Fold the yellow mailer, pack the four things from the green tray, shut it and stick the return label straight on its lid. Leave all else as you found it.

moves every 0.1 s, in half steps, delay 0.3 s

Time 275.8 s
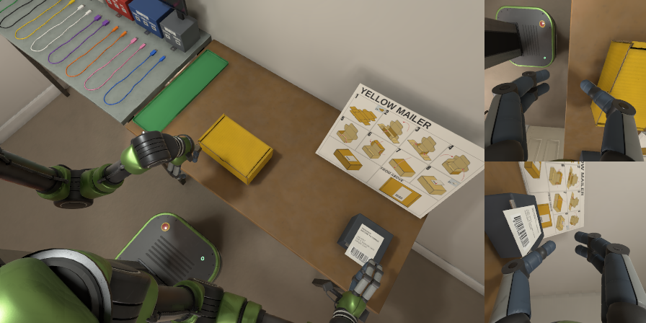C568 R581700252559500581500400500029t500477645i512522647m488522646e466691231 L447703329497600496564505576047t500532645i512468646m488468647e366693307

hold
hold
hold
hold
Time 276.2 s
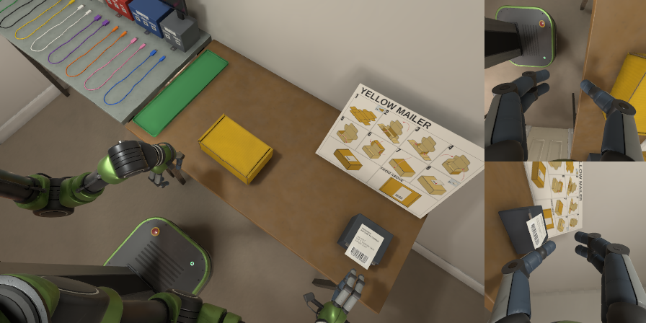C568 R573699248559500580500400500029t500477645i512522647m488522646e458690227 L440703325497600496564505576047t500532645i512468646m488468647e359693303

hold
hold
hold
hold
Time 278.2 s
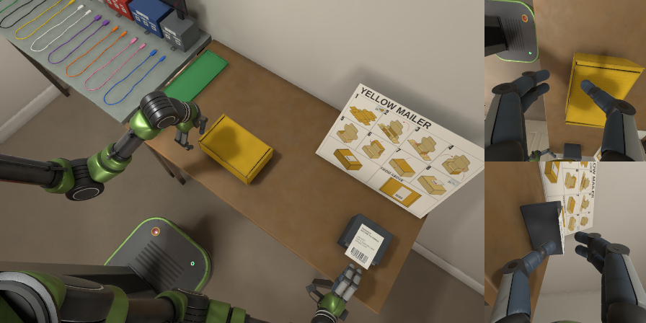C568 R579717254560500580500400500029t500477645i512522647m488522646e462689228 L461700360505599491561504579047t500532645i512468646m488468647e381686317

L592498595491488474500
L587498589491488474500
L564498566
L535498537497494489500
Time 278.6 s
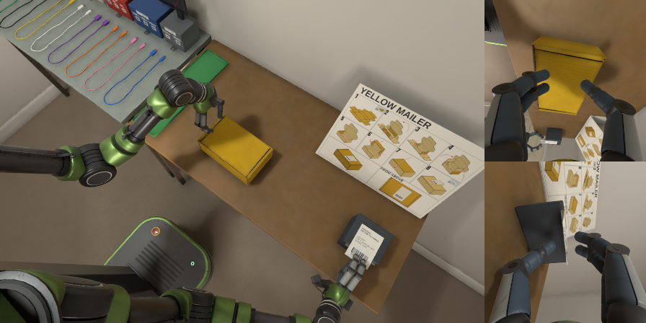C568 R583718259560500580500400500029t500477645i512522647m488522646e465689229 L477700375518597486556502583047t500532645i512468646m488468647e390680326

hold
R496496499
hold
L498498499501500498500
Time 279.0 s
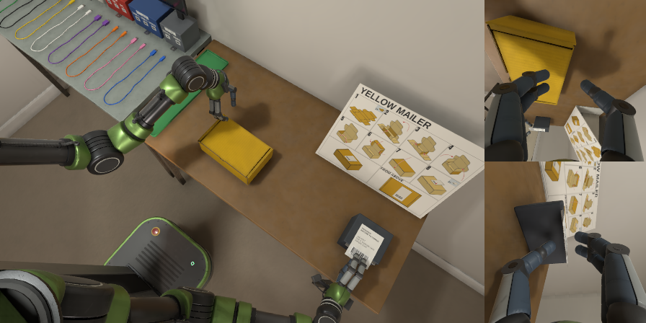C568 R583718259560500580500400500029t500477645i512522647m488522646e465689229 L485700383525595484553501585047t500532645i512468646m488468647e394676332

Rt500504500i500496500m500496500
Rt500505500i500495500
Rt500505500i500495500m500495500
Rt500505500i500495500m500495500
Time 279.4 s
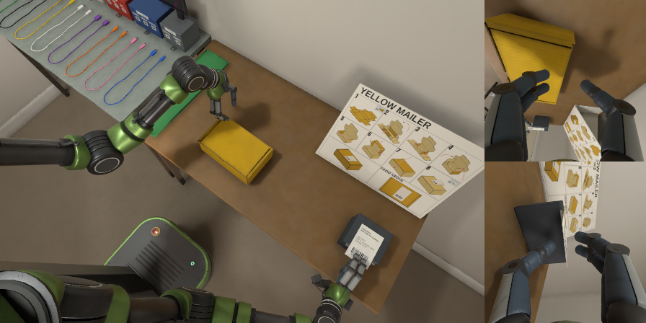C568 R583718259560500580500400500027t500477645i512522647m488522646e465689229 L485700383526595484552500585047t500532645i512468646m488468647e394676332

Rt500505500i500495500m500496500
Rt500505500i500495500m500495500
Rt500505500i500495500m500495500
Rt500505500i500495500m500495500
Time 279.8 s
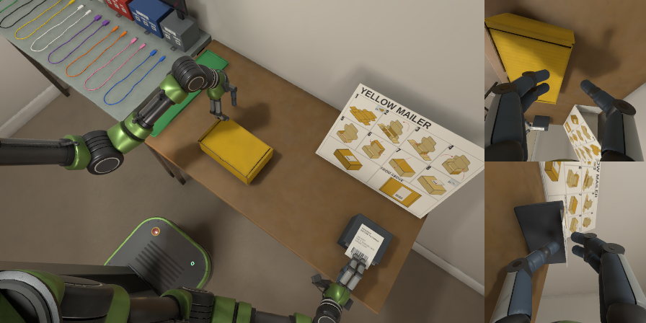C568 R583718259560500580500400500015t500484645i512515647m488516646e465689229 L485700383526595484552500585047t500532645i512468646m488468647e394676332

Rt500505500i500495500m500495500
Rt500505500i500495500m500495500
Rt500505500i500495500m500495500
Ri500496500m500495500
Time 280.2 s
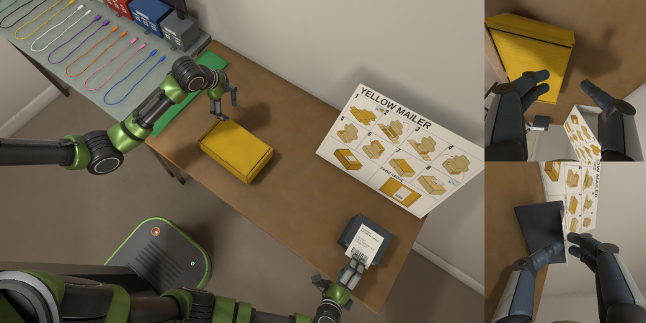C568 R583718259560500580500400500003t500490645i512510647m488510647e465689229 L485700383526595484552500585047t500532645i512468646m488468647e394676332

Rt500507496i500494497m500495497
Rt500516491i500488493m500489494
Rt500522486i500483490m500484491
Rt500520488
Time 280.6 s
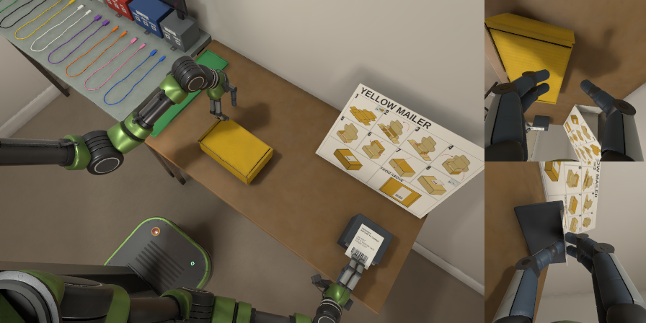C568 R583718259560500580500400500000t500493646i512507647m488507647e465689229 L485700383526595484553500585047t500532645i512468646m488468647e394676332

Rt500520488i500482491m500484492
hold
hold
hold
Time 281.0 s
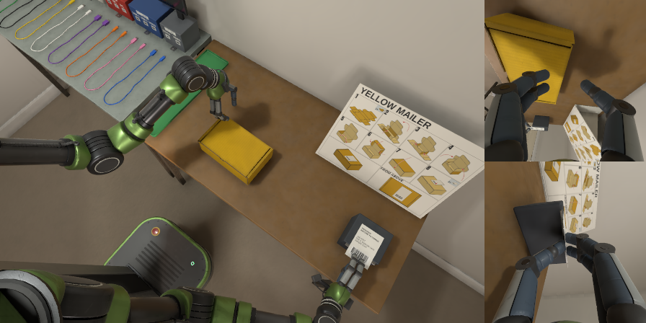C568 R583718259560500580500400500000t500495644i512506646m488506646e465689229 L485700383526595484552500585047t500532645i512468646m488468647e394676332

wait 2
R497496497
R497482497
R497466497
R497452497
R497446497
R496444499
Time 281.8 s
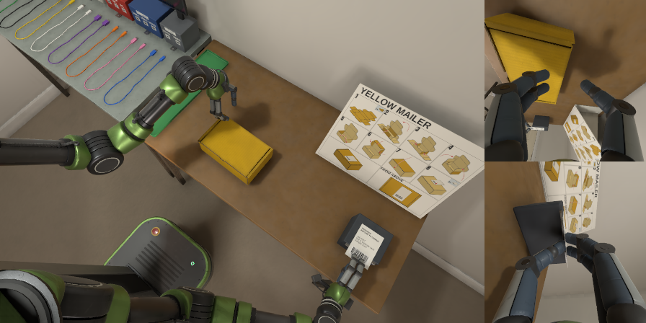C568 R583717259560500580500400500000t500495644i512506646m488506646e465689229 L486700383526595484552500585047t500532645i512468646m488468647e394676332

R496444501
R495446505
R489448509
R470460527
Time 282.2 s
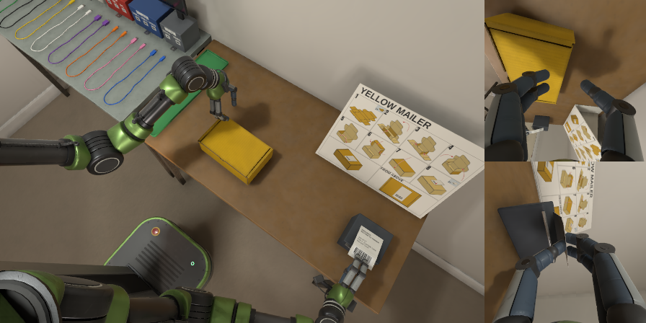C568 R583709258560500580500400500000t500495644i512506646m488506646e464689229 L485700383526595484553500585047t500532645i512468646m488468647e394676332

R448472544500500500500
R426486564
R412492577498500501500
R404496583
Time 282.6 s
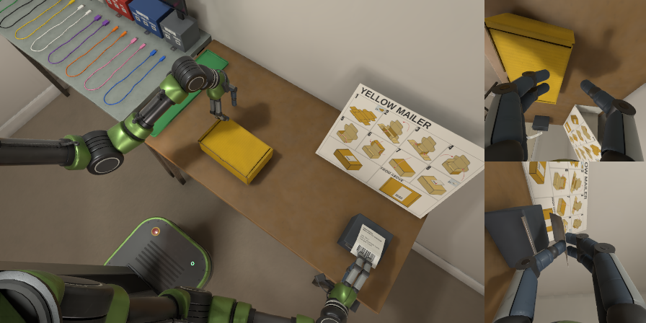C568 R581702261560500580500400500000t500495644i512506646m488506646e460690230 L486700383526595484553500585047t500532645i512468646m488468647e394676332

R401498586
R401498586499500502500
R401498586498502501500t500519489m500483491
R401498586
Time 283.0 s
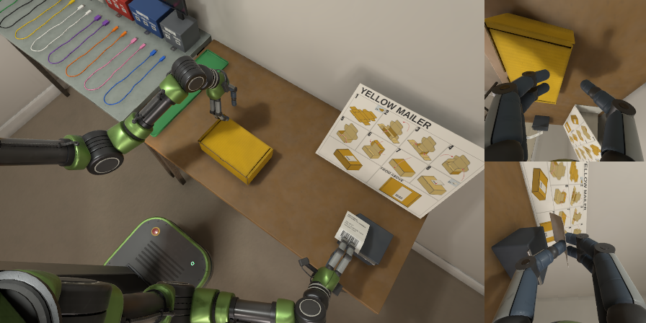C568 R570701271560502580501400501000t500495644i512506646m488506646e450692233 L485700383526595484552500585047t500532645i512468646m488468647e394676332

R398498588
R398498588499500502500
R398498588498500501500
R399498586
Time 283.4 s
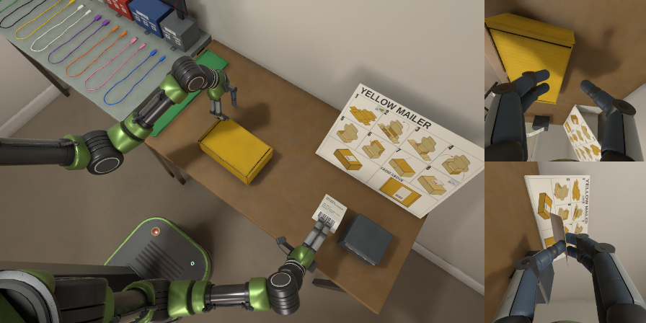C568 R554701285561503579502400503000t500495644i512506646m488506646e435693234 L485700383526595484552500585047t500532645i512468646m488468647e394676332

R399498586498500501500
R399498586
R401496586499500502500
R401498586499500502500
